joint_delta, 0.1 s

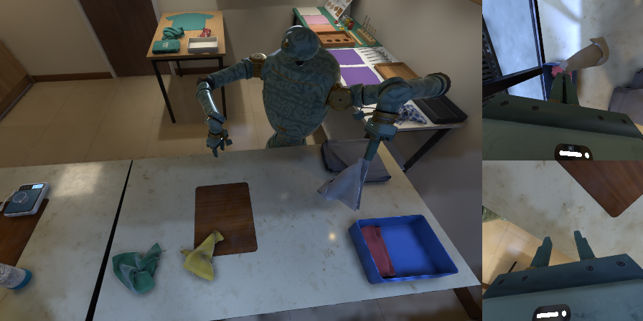R joints 98 28 -86 86 123 -112 -1, 564 -135 148, 0 0 -100, 100 9 0, 44. L joints 35 119 5 118 136 -98 -8, 417 447 408, 44 20 -87, -79 -38 -48, 4. Torso joints 239. Base. Camera 1045 393 981, -48 -38 -79, -62 79 -1

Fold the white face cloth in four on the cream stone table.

R500499500499500500500500 L564459441522458466538498 B500500500
